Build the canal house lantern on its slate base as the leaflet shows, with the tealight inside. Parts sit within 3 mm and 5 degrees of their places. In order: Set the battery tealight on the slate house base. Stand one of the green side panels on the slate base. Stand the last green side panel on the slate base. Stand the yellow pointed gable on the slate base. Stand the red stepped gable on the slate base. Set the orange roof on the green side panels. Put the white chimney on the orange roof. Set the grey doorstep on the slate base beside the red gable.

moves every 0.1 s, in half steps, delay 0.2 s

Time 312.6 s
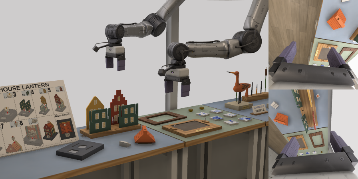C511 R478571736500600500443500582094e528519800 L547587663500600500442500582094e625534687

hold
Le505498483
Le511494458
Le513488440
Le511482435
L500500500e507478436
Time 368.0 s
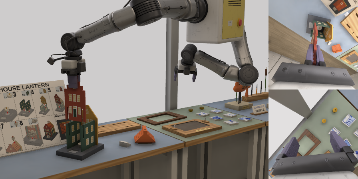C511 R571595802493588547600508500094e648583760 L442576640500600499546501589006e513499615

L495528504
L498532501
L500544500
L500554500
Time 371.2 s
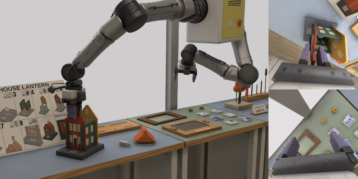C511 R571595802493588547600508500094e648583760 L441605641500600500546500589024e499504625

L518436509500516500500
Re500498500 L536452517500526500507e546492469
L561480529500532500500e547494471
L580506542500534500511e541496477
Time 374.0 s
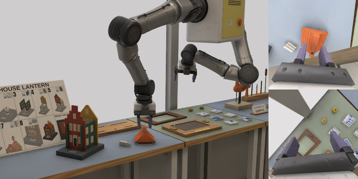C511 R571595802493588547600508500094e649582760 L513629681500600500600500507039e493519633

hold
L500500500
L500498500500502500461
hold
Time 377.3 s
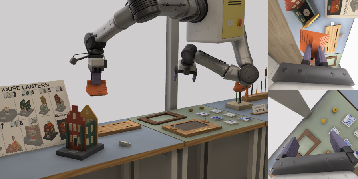C511 R571595802493588547600508500094e649582760 L459576668500600500466500594016e511496616

L466490453500440500500
L470506451498442501500
L470520451498448501500
L475528458501458502500
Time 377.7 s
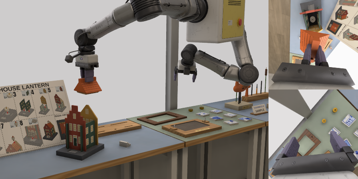C511 R571595802493588547600508500094e649582760 L452573660501600500432500574016e513495615

L482526466501470502500
L491516482500486500500
L496504495
hold
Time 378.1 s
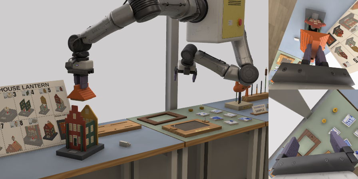C511 R571595802493588547600508500094e649582760 L447578651500600500412500548016e512495616

hold
L499510503
L499524503
L499538503
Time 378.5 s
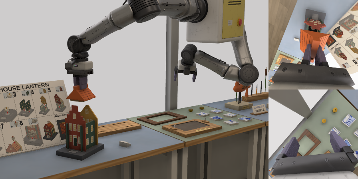C511 R571595802493588547600508500094e649582760 L447578650500600500412500547016e511495616

L500548500
L499558498
L500566500
L500562500
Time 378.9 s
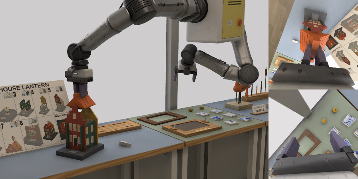C511 R571595802493588547600508500094e649582760 L446586650500600500412500547016e508497618

L500552500
L500540500
L500528500
L499514498
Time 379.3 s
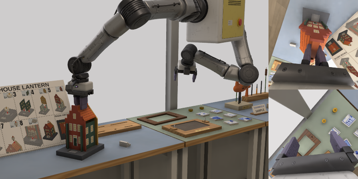C511 R571595802493588547600508500094e649582760 L446600650500600500412500547016e502501622

hold
hold
L500502500500500500516
hold
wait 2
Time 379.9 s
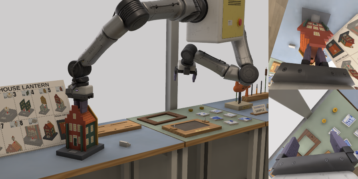C511 R571595802493588547600508500094e649582760 L446603650500600500412500547016e501502623

hold
hold
hold
hold
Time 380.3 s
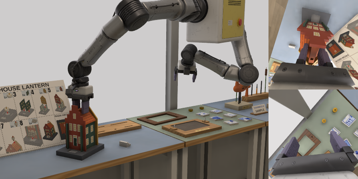C511 R571595802493588547600508500094e649583760 L446604650500600500412500547032e500502623

L501478502
L501456504
L503446520
L505448543500498500504
L509466573
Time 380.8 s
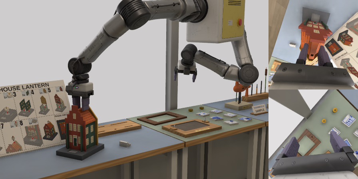C511 R571595802493588547600508500094e649582760 L446599651500600500412500547032e502501622

L510490594500500500506
L508516601
L505534598500500500504
L504548594e443528554
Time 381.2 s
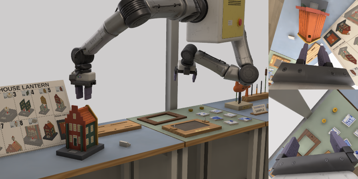C511 R571595802493588547600508500094e649583760 L448592665500600500411500546035e502500622

L503554592
L497552592
L502558589
L500558589
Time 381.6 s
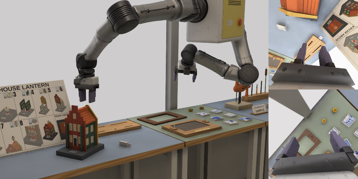C511 R571595802493588547600508500094e649582760 L449601686500600500411500546039e490507634

L499558587
L499556587
L501556587
L500556585
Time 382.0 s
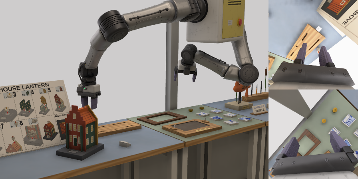C511 R571595802493588547600508500094e649582760 L448614705500600500411500546039e480516650

L501552580e482540581
L500542566
L500528547
L499514522
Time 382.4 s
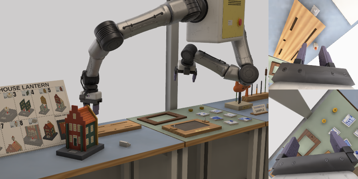C511 R571595802493588547600508500094e649582760 L448625722500600500411500546039e475526668

L499504504
hold
hold
hold
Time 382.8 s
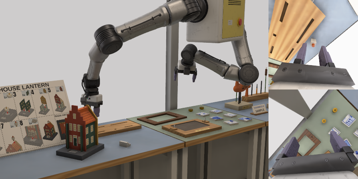C511 R571595802493588547600508500094e649582760 L448630730500600500411500546039e474530674

Le504510494
L500500500e512522487
Le516526484
Le516526486
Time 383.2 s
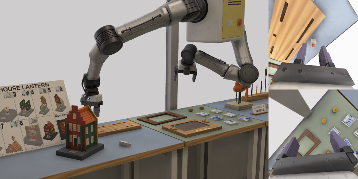C511 R571595802493588547600508500094e649582760 L448630730500600500411500546039e474530673

Le516528486
Le515524488
hold
hold
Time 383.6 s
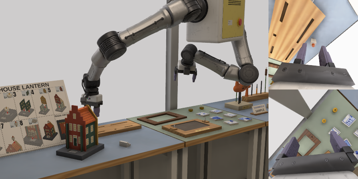C511 R571595802493588547600508500094e649582760 L448630730500600500411500546039e478536670

hold
L500514500
L501528502500502500500
L501536502
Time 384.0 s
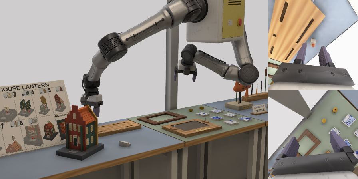C511 R571595802493588547600508500094e649582760 L448630730500600500411500546039e479538669

L501538502500502500500
L500536500
L500526500
L500514500
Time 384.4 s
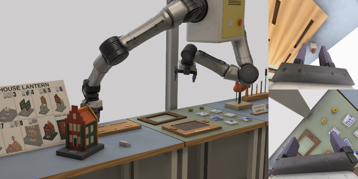C511 R571595802493588547600508500094e649582760 L448638730500600500412500548039e480542673

hold
hold
L500500500500500500461
hold
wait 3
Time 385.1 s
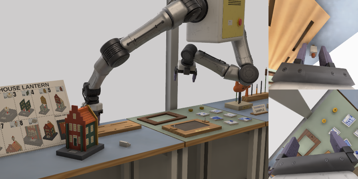C511 R571595802493588547600508500094e649582760 L448641730500600500412500548039e481544675

hold
hold
hold
hold
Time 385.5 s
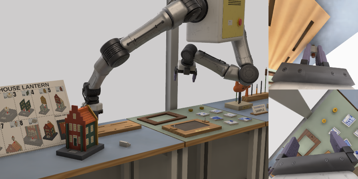C511 R571595802493588547600508500094e649582760 L449641730500600500412500548018e481544675

hold
L497478499
L497454497
L491432482
L490420465
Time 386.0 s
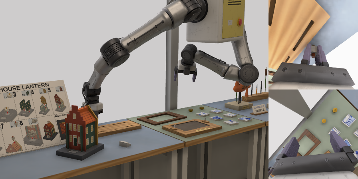C511 R571595802493588547600508500094e649582760 L449640730500600500412500548017e481543674

L489420445
L490426429
L493432420
L497438414
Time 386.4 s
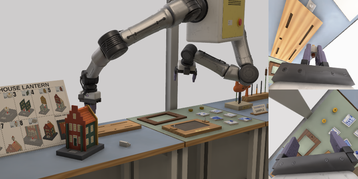C511 R571595802493588547600508500094e649582760 L447623723499600500412500548017e480533662

L499440413
L501442413
L500442411
L500444411
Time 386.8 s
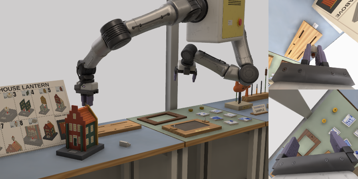C511 R571595802493588547600508500094e649582760 L446609705500600500412500548017e484522645

L498444411500498500500
L500446411
L501452406
L502460404
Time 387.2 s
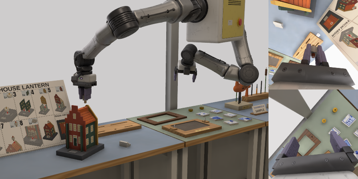C511 R571595802493588547600508500094e649582760 L446596686499600500412499547017e492509632

L505476405
L509494412
L511514435
L511524460
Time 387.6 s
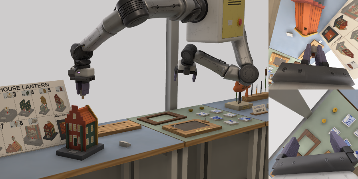C511 R571595802493588547600508500094e649582760 L446588665499600500412499547017e502499622

L507520483
hold
hold
hold
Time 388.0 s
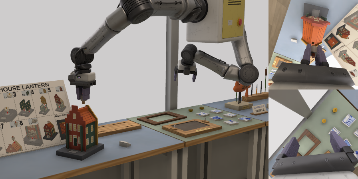C511 R571595802493588547600508500094e649582760 L448591655500600500412500547017e505496620

hold
L502506499
L502514499
L500516500
L500516500
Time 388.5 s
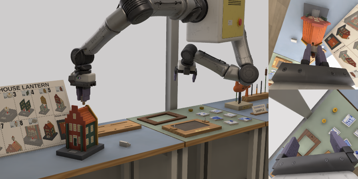C511 R571595802493588547600508500094e649582760 L449592655500600500412500547017e504496620

L500516500
L500516500
L500514500
L500514500
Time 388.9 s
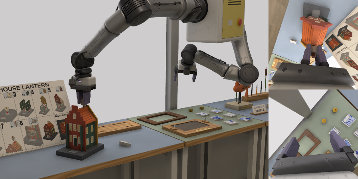C511 R571595802493588547600508500094e649582760 L449595655500600500412500547017e503498621

hold
hold
hold
L500500500499498498515
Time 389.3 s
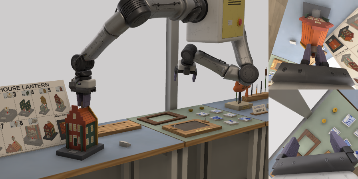C511 R571595802493588547600508500094e649582760 L449598655500600500412500547017e502499622

hold
L500500500500500500500
hold
L500502500
hold
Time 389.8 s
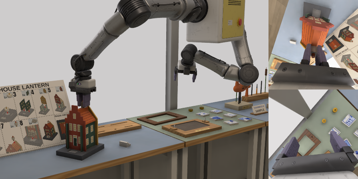C511 R571595802493588547600508500094e649582760 L449598655500600500411500546019e502499622

hold
hold
L500480500
L501458502500500500503
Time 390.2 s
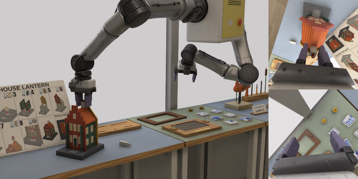C511 R571595802493588547600508500094e649582760 L449598655500600500411500546032e502499622

L507444502495502504500
L518446504489504506511e527476480
L544462512484506508500e528478482
L569482520482506510512e526480484
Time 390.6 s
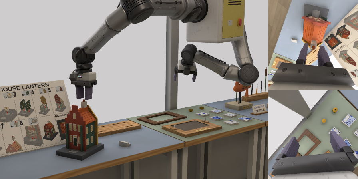C511 R571595802493588547600508500094e649582760 L450589655498600497412500547035e505496620

L583510524481506511500
L587530524481506511500
L587542524481506511500
L583548524481506511500
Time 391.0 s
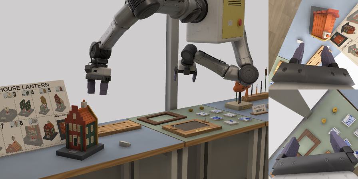C511 R571595802493588547600508500094e649583760 L465587659490598484414500551052e510492617

L580550523482506510500
L578548521484506510500
L565542517486506509500
L551534514488504508500
